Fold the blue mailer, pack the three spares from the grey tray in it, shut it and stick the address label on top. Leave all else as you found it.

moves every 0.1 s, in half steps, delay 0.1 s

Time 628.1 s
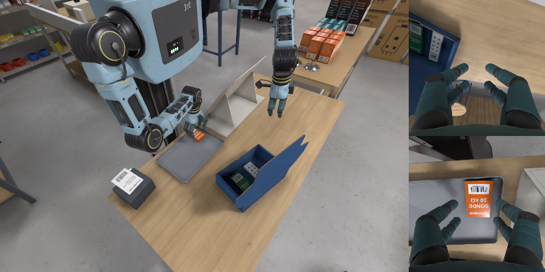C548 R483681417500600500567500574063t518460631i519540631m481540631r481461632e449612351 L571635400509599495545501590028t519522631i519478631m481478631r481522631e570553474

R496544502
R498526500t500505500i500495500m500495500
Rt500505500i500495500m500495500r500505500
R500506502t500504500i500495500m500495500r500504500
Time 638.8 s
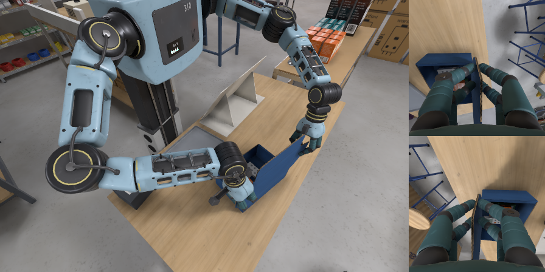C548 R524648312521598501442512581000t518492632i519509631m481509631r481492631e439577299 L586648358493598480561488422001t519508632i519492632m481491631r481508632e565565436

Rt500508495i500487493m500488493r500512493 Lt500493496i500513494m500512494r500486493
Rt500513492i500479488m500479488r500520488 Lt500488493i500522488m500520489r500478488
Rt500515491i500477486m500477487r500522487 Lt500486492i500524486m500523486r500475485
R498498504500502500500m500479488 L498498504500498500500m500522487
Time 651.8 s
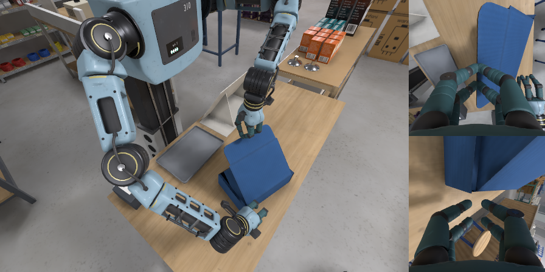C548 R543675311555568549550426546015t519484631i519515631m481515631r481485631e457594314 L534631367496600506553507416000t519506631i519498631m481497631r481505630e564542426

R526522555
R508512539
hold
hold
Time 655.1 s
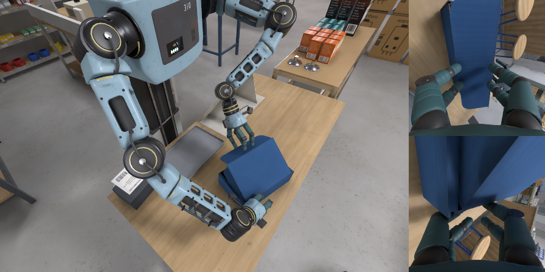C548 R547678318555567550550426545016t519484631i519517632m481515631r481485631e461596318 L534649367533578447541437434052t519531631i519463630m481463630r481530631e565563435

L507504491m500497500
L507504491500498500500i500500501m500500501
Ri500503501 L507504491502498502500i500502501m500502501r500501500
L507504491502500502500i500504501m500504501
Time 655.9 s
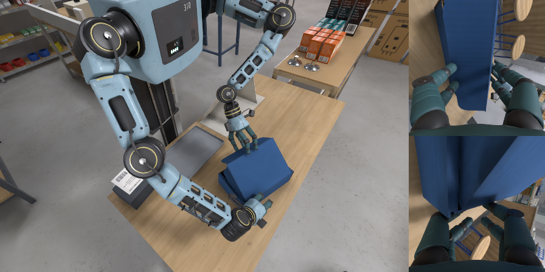C548 R547678318555567550550426545016t519484631i519516631m481515631r481485631e461596318 L536651364532580449542439433065t519538631i519457631m481457631r481538631e565563434

Ri500502500 L517522478532500520500m500505500
L517524474536500524500i500505500
L517526474536500524500i500505500m500505500
L515526471532500522500
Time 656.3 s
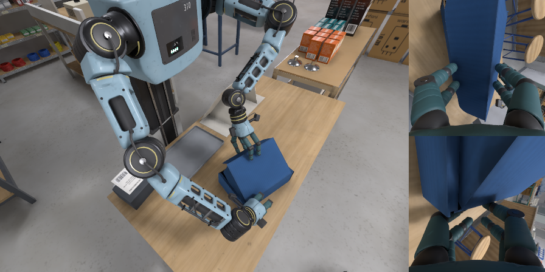C548 R547678318555567550549426545016t519484631i519516631m481515631r481485631e461596318 L538655361523590464548457423064t519539631i519459631m481459631r481539631e563559428

Ri500502501 L515528473526500517500i500505500m500505500
L515528473521500514500t500497500r500496500
L515528473519500514500t500493500i500510500m500510500r500489500
L512528481509500507500
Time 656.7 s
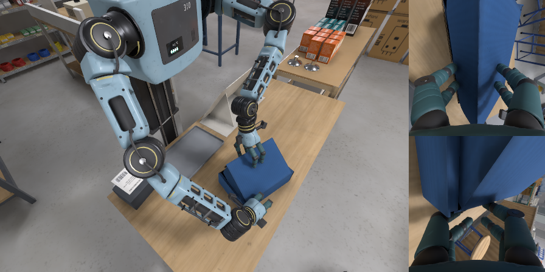C548 R547678318555567550550426545016t519484631i519516631m481515631r481485631e461596318 L541659357515596477551473418065t519540631i519459631m481459631r481540631e560560423

L505526492498500500500r500491500e490528497
L500528504489500493500i500507499r500496500e497532510
L495528510485500490500r500499500e500536518
Ri500501500 L495522508t500501500i500505499m500505499r500501501e500528516
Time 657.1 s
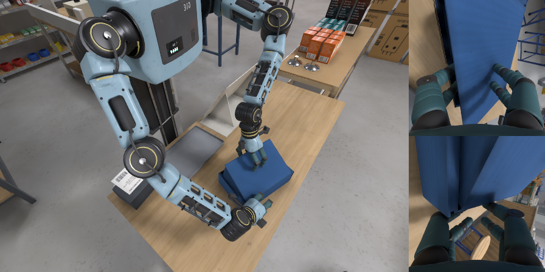C548 R547678318555567550550426545015t519484631i519516631m481515631r481485631e462596318 L541662356515596476551472419055t519534631i519463632m481463631r481532630e560563424

L497516506t500502500i500502499m500503499r500503501e499520510
L498508502498500500500t500502500i500501500m500501500r500504501e498510502
L500506502t500502500i500499500m500500499r500505501
Lt500502500
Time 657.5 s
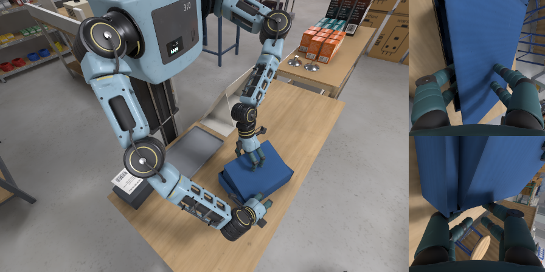C548 R547678318555567550550426545015t519484631i519516631m481515631r481485631e462596318 L541664356518594472550467420057t519536631i519462631m481462631r481535630e560566425

Ri500502501 Lm500501500
Lt500502500i500501500m500501500
Li500501500
Ri500501501 Li500501500m500501500
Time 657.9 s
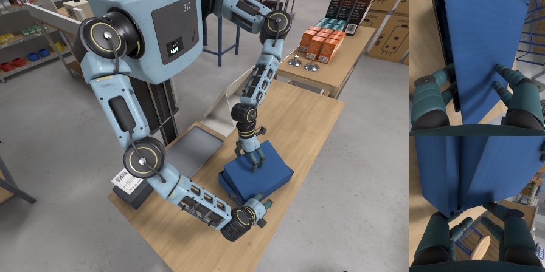C548 R547678318555567550549426545015t519484631i519516631m481515631r481485631e461596318 L541664356517594472550467420062t519538631i519460631m481460631r481538631e560566425

L500502500r500501500
L497504506504500502500i500501500
L492506517511500505500i500501500
Ri500501500 L489508525519500510500
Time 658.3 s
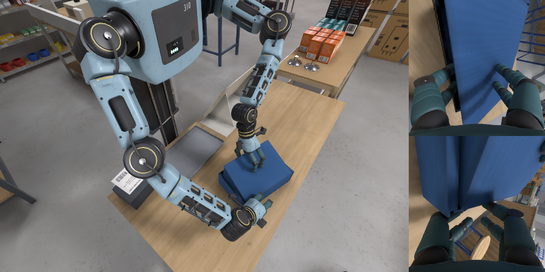C548 R547678318555567550549426545015t519484631i519516632m481515631r481485631e461596318 L541665357516595473550468420064t519539631i519459631m481460631r481539631e560565425

L489510529525500515500t500497500i500503500m500504500r500497500
R490490485t500496500i500505500m500504500r500496500 L491512527528500517500t500492500i500508500m500509500r500489500
R473470449 L492512521534500522500t500491500i500509500r500487500
R448452428i500503499m500504500 L494512513538500524500i500510500m500511500
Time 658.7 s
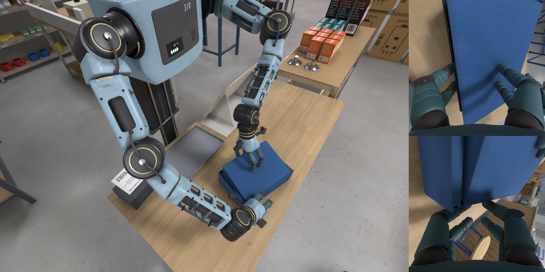C548 R546678317555567550549426545019t519483631i519518632m481517631r481483631e460595317 L539666361510598485552482416066t519541631i519459631m481460631r481542631e559565424

R421438429e410468440 L495512506540498524500t500491500i500511499m500511499r500487499
R400432443e384460437 L496512504534500522500t500491500i500512499m500512499r500486499
R388428457e371450444 L496516504526500517500t500490500i500513499m500514499r500484499
R383428467e374442454 L498512502515500512500t500492500i500511499m500512499r500488499
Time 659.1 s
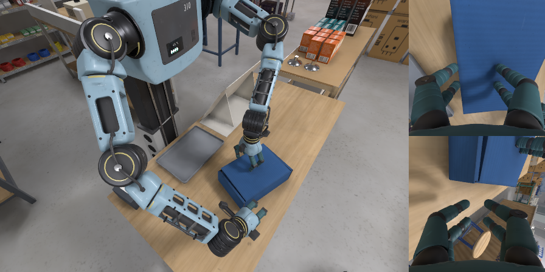C548 R534668305555567549550426545023t519480631i519520631m481519631r481481631e443589307 L539668362498600504553504415051t519534631i519467631m481467631r481533630e555569420

R380426471 Lt500499500i500502500m500502500r500498500
R380426475 L503490506t500490499i500510498m500510498r500489498
R380426475 L511464509t500489498i500511497m500511497r500488497
R402436479 L537450514498500500500t500488498i500513497m500513497r500487497
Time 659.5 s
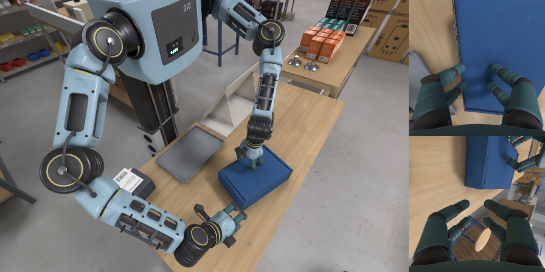C548 R515657300555567549550426545023t519480631i519520631m481520631r481481631e424578302 L539668362495599509553510416035t519527630i519476630m481477630r481523629e554569420

R437458487 L574454520494500497500t500490498i500512497m500512497r500488497
L603466530492500495500t500501501i500499502m500499502r500502502e542468543
L623474534490500495500t500505503i500492504m500491504r500509504e541470551
L629476536491500493500r500511504
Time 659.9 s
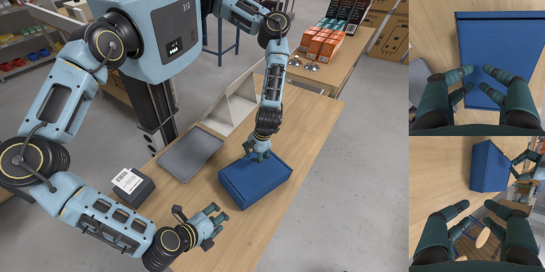C548 R505651297555567550550426545023t519480631i519520631m481520631r481481631e418572301 L550661365496600506553507415017t519518629i519485628m481486628r481514628e561564427

L631478537491500493500t500503501i500493502m500493502
L629478538491500493500
L629478538491500493500
L609482532
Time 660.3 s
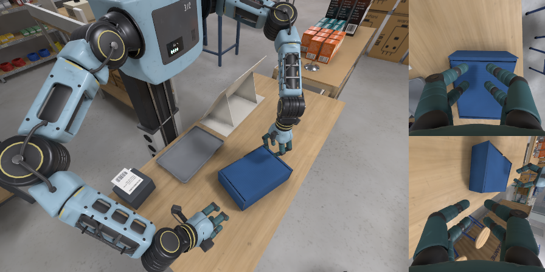C548 R505651297555567550549426545023t519480631i519520631m481520631r481481631e418572301 L571658370499600501553501415030t519523631i519477631m481477631r481522631e566561435

L570488522
hold
L510498505498500498500
hold
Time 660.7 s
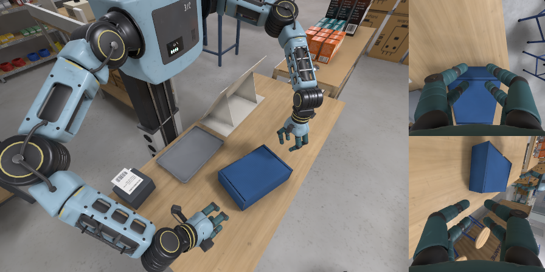C548 R505651297555567550549426545023t519480631i519520631m481520631r481481631e418572301 L583656373501600498553498415030t519523631i519477631m481477631r481523631e567561438

hold
L500498504
B500500495
B500500481
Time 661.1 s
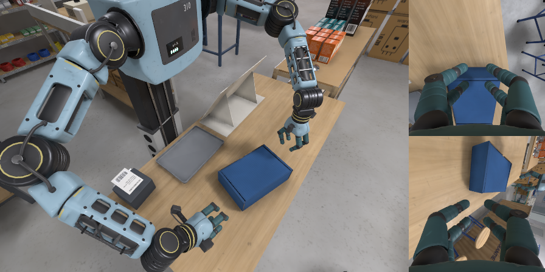C548 R505651297555567550549426545023t519480631i519520631m481520631r481481631e417572301 L583656373501600498553497415030t519523631i519477631m481477631r481523631e567561438

B500500463
B500500451
B500500450
B500500460
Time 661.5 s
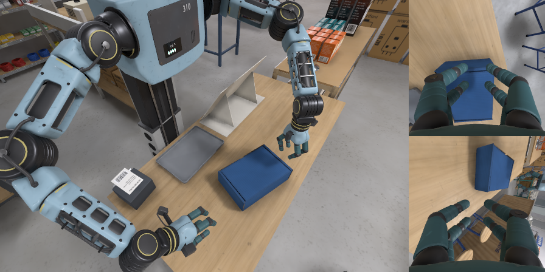C548 R490651293560567543554426539023t519480631i519520631m481520631r481481631e402572307 L577656359501600498542497409030t519523631i519477631m481477631r481523631e569561423

R500498504 B500500478
hold
hold
hold
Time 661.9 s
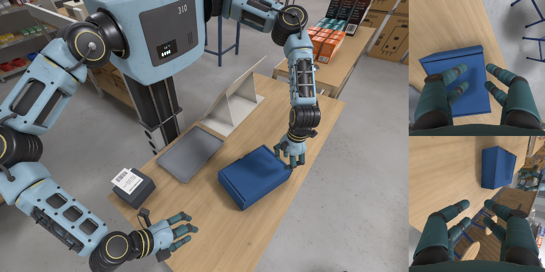C548 R483651291563567540556426536023t519480631i519520631m481520631r481481631e398572309 L573656352501600498537498407030t519523631i519477631m481477631r481523631e569561419

hold
hold
hold
Re499520512
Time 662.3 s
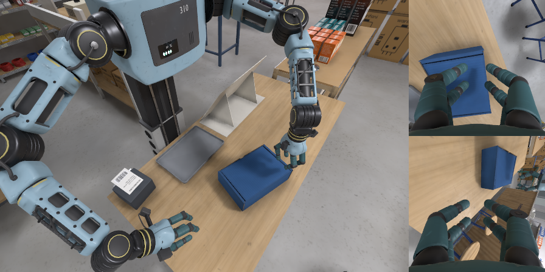C548 R483651291563567540556426536023t519480631i519520631m481520631r481481631e398572309 L573656352501600498537498407030t519523631i519477631m481477631r481523631e569561419

R502498504e495538524
Re496554536
Re497562542
Re503568549
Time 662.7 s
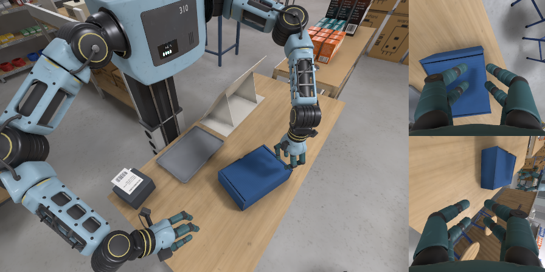C548 R484650291563567540556425536023t519480631i519520631m481520631r481481631e397579314 L573656352501600498537497407030t519523631i519477631m481477631r481523631e569561419

Re510574555
Re519578561
Re531580564
Re543580565
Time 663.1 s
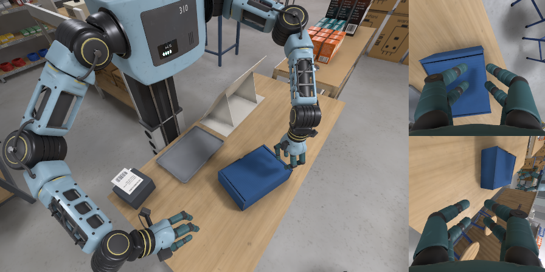C548 R483650291563566540556425536023t519480631i519520631m481520631r481481631e399590323 L573656352501600498537497407030t519523631i519477631m481477631r481523631e569561419

R500500502e555576564
Re565572564
R484510500497506506500e556558560
R445538492492518519500e516536556
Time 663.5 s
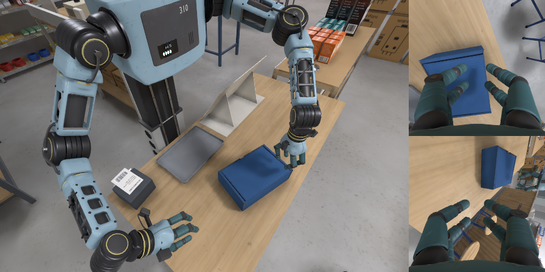C548 R483651291563567540556425536023t519480631i519520631m481520631r481481631e407602334 L573656352501600498537497407030t519523631i519477631m481477631r481523631e569561419

R403564483489532531500e476514554
R376582478485540541500
R362586475481544542500
R356584474479544542500
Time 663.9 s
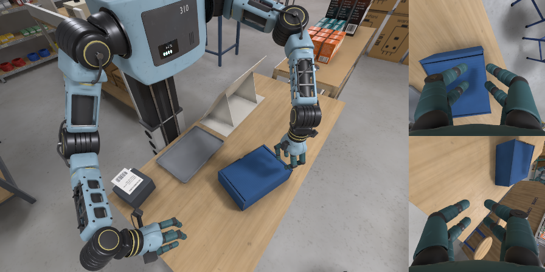C548 R468661288557578526573438528024t519480631i519520631m481520631r481481631e402603342 L573656352501600498537497407030t519523631i519477631m481477631r481523631e569561419

R352576476476542540500
R346566477474542537500
R341554480470540533500
R337544486469538529500
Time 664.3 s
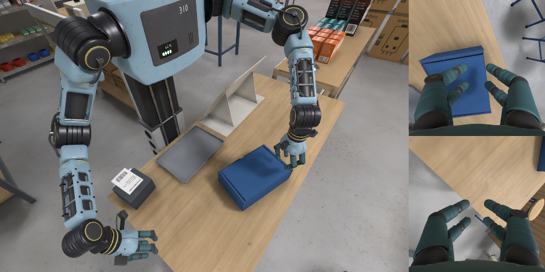C548 R443674283542590503589458515024t519480631i519520631m481520631r481481631e393601351 L573656352501600498537497407030t519523631i519477631m481477631r481523631e569561419

R333532496465536522500
R332518508464534514500e468480589
R334506528466532502500e473478600
R341492555469528491500e476472608
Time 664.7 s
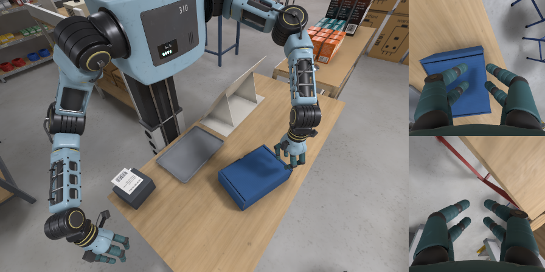C548 R416679281531593480595469502024t519480631i519520631m481520631r481481631e387598365 L573656352501600498537498407030t519523631i519477631m481477631r481523631e569561419

R358482585474524477500e482466613
R383472614482520464500e493464614
R410468639491516455500e506468607
R439464654498514449500
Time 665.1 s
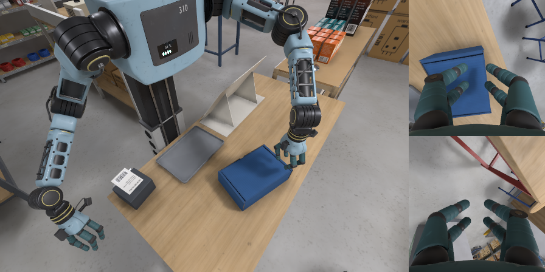C548 R394677295539585465590456494024t519480631i519520631m481520631r481481631e385592383 L573656352501600498537497407030t519523631i519477631m481477631r481523631e569561419

R464466663504514446500
R484466667506514446500
R496470667508516447500
R507472660505516450500
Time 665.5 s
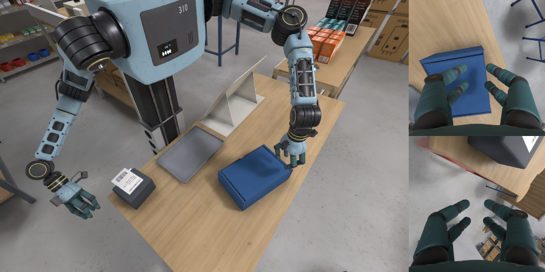C548 R388671321558573463574434486024t519480631i519520631m481520631r481481631e389588397 L573656352501600498537498407030t519523631i519477631m481477631r481523631e569561419

R514476648505518454500
R520480633502516460500
R523482619502516466500
R526484610501516470500e526478539
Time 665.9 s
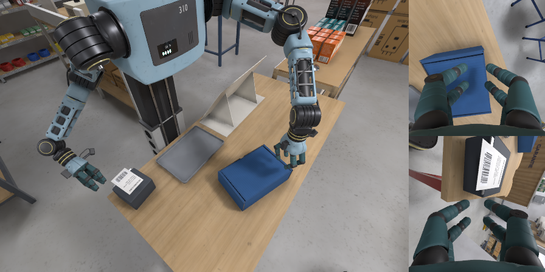C548 R389667344569559458555420477024t519480631i519520631m481520631r481481631e396585407 L573656352501600498537497407030t519523631i519477631m481477631r481523631e569561419

R526488593501514476500e513474532
R517492562
R508496533499504490500
hold
